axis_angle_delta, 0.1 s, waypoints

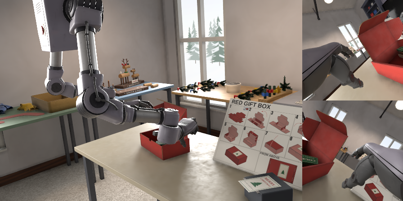R 426 -248 894, 54 36 -76, 71 30 64, 87, tips 15 -3 124, 25 97 126, 5 100 125, -11 40 66, -27 37 59. L 426 184 894, 54 -36 -76, -70 30 -64, 86, tips 15 3 124, 25 -96 125, 5 -100 125, -11 -40 66, -27 -38 60. Base. Camera -275 -1287 1366, 44 87 -23, 88 -47 -9

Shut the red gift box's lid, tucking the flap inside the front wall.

right position: 1.5 1.1 1.2; rotation: 0.28 0.91 0.32 13.7; gripper: 6.3; thumb: 0.0 1.4 0.0; index: -0.1 -1.0 -0.1; middle: 0.0 -1.4 0.0; ring: 0.0 0.0 0.0; little: 0.0 0.0 0.0
left position: 1.5 -1.0 1.2; rotation: -0.29 0.91 -0.31 13.6; gripper: 6.0; thumb: 0.0 -1.5 0.0; index: -0.1 1.4 0.0; middle: 0.0 1.4 0.0; ring: 0.0 0.0 -0.1; little: 0.0 0.0 0.0
base: 0.0 0.0 0.0
